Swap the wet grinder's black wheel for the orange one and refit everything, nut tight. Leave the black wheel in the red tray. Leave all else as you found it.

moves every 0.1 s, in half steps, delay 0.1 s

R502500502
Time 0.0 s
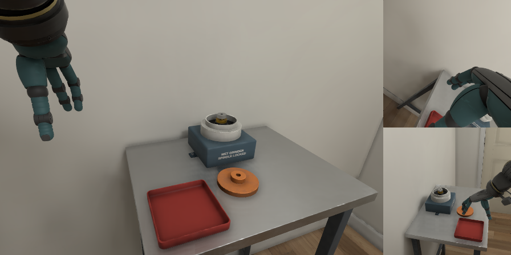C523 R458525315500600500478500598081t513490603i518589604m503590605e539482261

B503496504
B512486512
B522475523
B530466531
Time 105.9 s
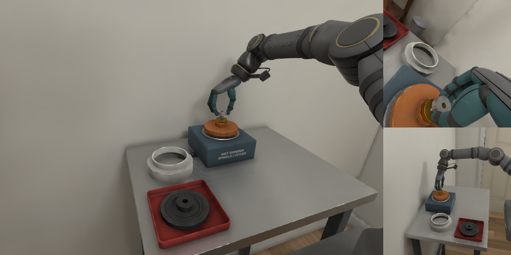C523 R525557409500600500400500490023t512519604i517554605m503554605e570505340

R500506500500502500500
R500502500500516500500
R498502500500536500500
R498500502500574500500
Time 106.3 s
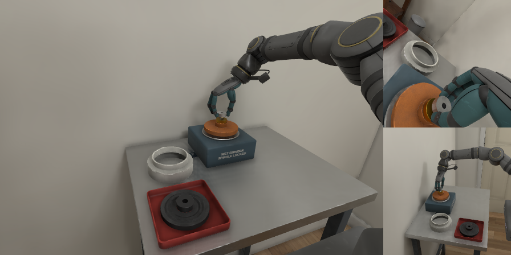C523 R525558409500600500400500494023t512518604i517553605m503554605e571505340

R498500502500610500500
R498502504500636500500
R500504504500646500500
R500504504500642500500
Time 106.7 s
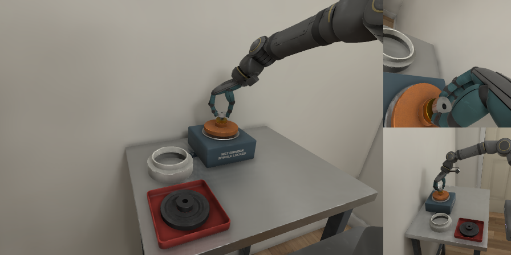C523 R524558410501600499414501551023t510518604i517552605m503553605e574492330

R502504502502636500500
R504502504502630502500t505517496
R504500504504628502500
R504498504504630500500
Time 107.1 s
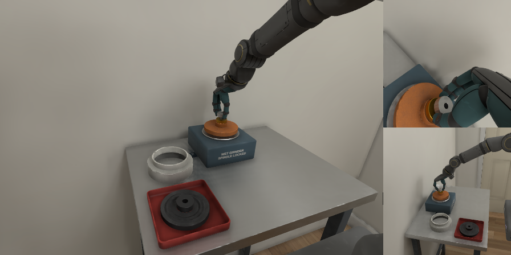C523 R524559410500600498472502596022t509519604i518553605m503555605e558479320

R504498502502638498500
R504496504502646496500
R504496502504650496500
R504496502504650494500
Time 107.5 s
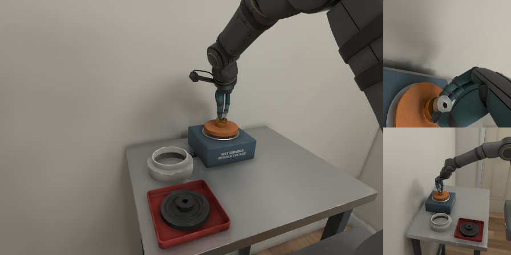C523 R525559411498600498546503589023t512519604i518554605m503554605e537482316

R502498500502646494500
R502498500502636496500
R500498498500598496500
R500498496500556498500
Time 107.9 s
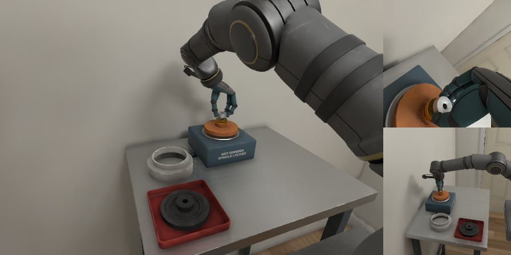C523 R526558411499600501595501530023t511518604i517553605m503554606e525498324

hold
Rm501493497
hold
hold
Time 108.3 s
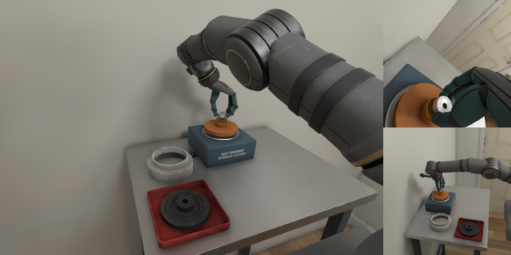C523 R526558411500600501599500514023t511519604i517553605m503554606e525505330

R498498500498492500500t502509498i500494498m500496498
R498498500500480500500t500501500i500499500m500499500
R498498500500444500500t500499500i500501500m500501500
R498498502500406500500t500498500i500501500m500501500
